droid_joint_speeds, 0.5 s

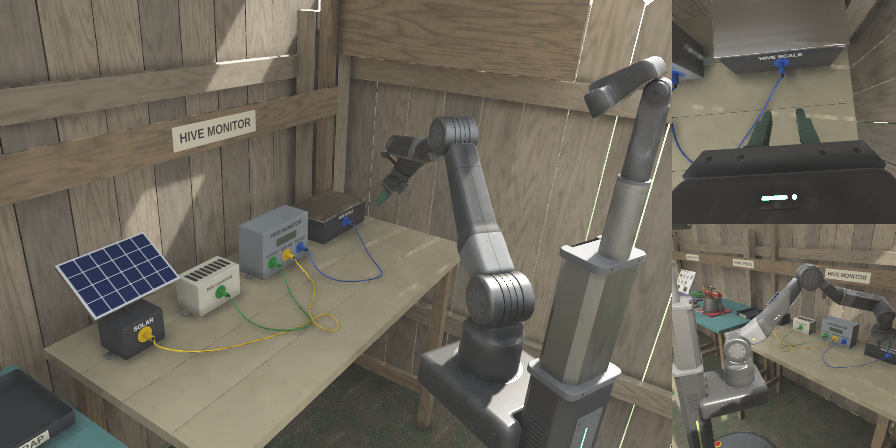R joints 14 52 50 23 56 -49, 775 -166 164, 45 22 -87, 43 -90 0, 34. Torso joints 462. Base. Camera -656 884 841, 78 -48 -40, -50 -86 4

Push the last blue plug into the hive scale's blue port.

done
